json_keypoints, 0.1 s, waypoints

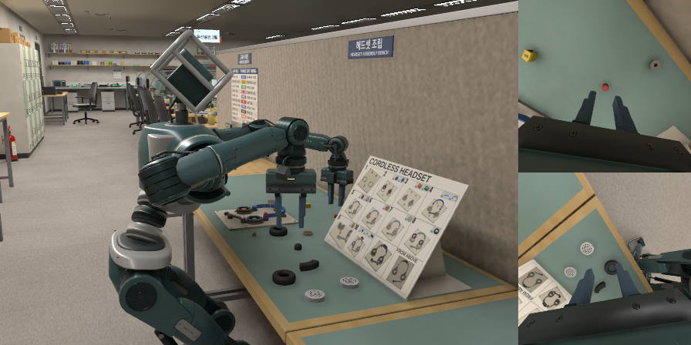R 198 -452 182, 0 0 -100, -94 35 0, 39. L 589 71 59, -1 -1 -100, 49 -87 1, 32. Base. Camera -196 -1419 517, 31 93 -21, 95 -31 0
{"right": {"points": [198.2, -452.0, 302.1, 226.1, -462.2, 182.2, 170.7, -441.6, 182.1]}, "left": {"points": [589.8, 72.5, 179.4, 601.4, 48.7, 59.6, 576.3, 93.8, 59.3]}, "base": [0.0, 0.0, 0.000]}

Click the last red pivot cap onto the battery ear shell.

{"right": {"points": [198.0, -451.4, 302.4, 225.9, -461.6, 182.5, 170.4, -441.0, 182.4]}, "left": {"points": [592.1, 72.1, 158.3, 605.0, 48.9, 38.4, 579.3, 93.7, 38.1]}, "base": [0.0, 0.7, 0.000]}
